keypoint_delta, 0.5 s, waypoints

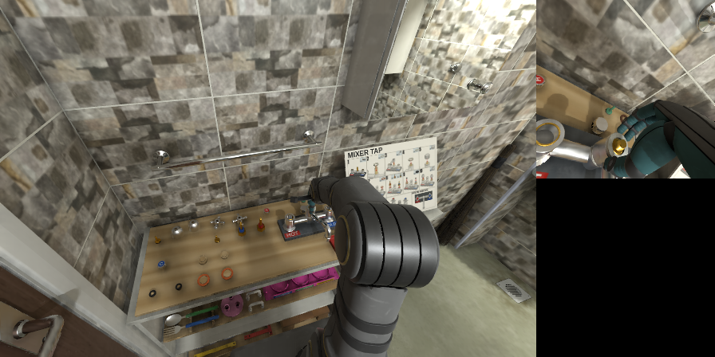R 153 551 525, 1 100 3, 16 -3 99, 32, tips 13 16 105, 20 61 106, 5 60 106. Camera 668, 0 63 78, 100 0 0

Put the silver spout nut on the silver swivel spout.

R500466506507501490490501511t500495500i500506500m500506500
